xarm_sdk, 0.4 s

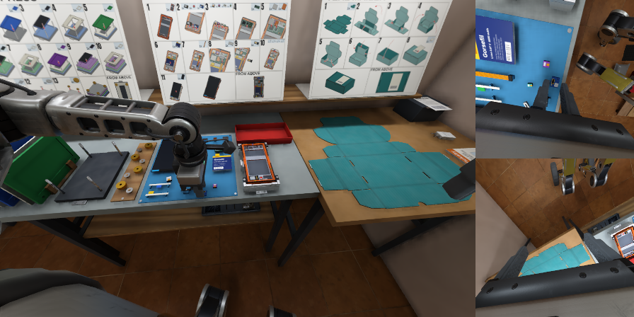R 295 -260 246, 0 0 -100, 0 100 0, 110. L 347 187 26, 0 0 -100, -96 -28 0, 22. Base. Head 15 45. Camera 118 21 407, 68 18 -71, 26 -97 0
right.set_servo_cartesian([295.0, -260.0, 246.4, 180.0, 0.0, 180.0])
right.set_gripper_position(850)
left.set_servo_cartesian([347.5, 187.5, 25.9, 180.0, 0.0, -73.9])
left.set_gripper_position(174)
base.move(0.0, 0.0, 0.0)
head.move(15.0, 45.0)

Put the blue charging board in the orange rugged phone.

right.set_servo_cartesian([295.3, -259.8, 246.4, 180.0, 0.0, 180.0])
left.set_servo_cartesian([347.3, 187.5, 14.2, 179.9, 0.0, -73.9])
